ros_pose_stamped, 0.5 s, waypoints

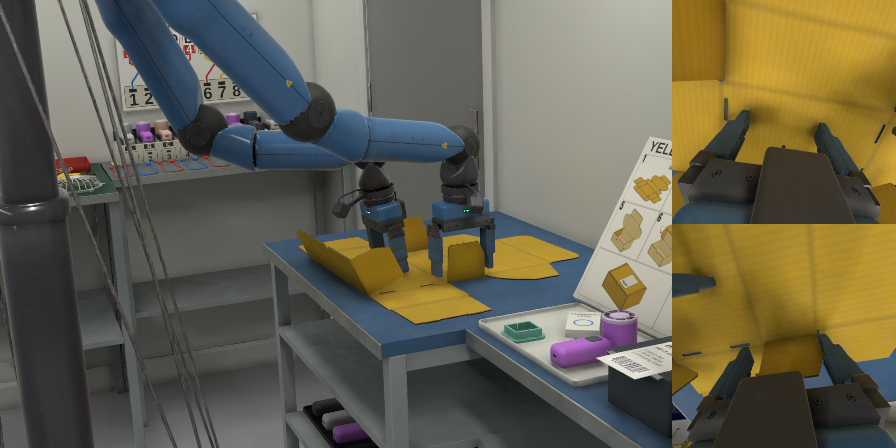R 616 -122 33, 1 1 -100, 100 1 1, 94. L 536 28 17, 14 0 -99, 0 -100 0, 94. Base. Camera -187 -1658 534, 33 91 -23, 93 -35 -6
right_pose: {position: {x: 0.6163, y: -0.1220, z: 0.0327}, orientation: {x: 0.703, y: 0.712, z: 0.004, w: 0.000}}
right_gripper: {position: 0.0940}
left_pose: {position: {x: 0.5363, y: 0.0280, z: 0.0166}, orientation: {x: -0.997, y: -0.001, z: -0.071, w: 0.001}}
left_gripper: {position: 0.0937}
base: {forward: 0.0000, left: 0.0000, turn_left: 0.000}

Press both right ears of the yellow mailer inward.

right_pose: {position: {x: 0.5980, y: -0.1227, z: 0.0601}, orientation: {x: 0.703, y: 0.712, z: 0.002, w: -0.003}}
right_gripper: {position: 0.0935}
left_pose: {position: {x: 0.5346, y: 0.0294, z: 0.0065}, orientation: {x: -0.998, y: -0.001, z: -0.069, w: 0.010}}
left_gripper: {position: 0.0940}
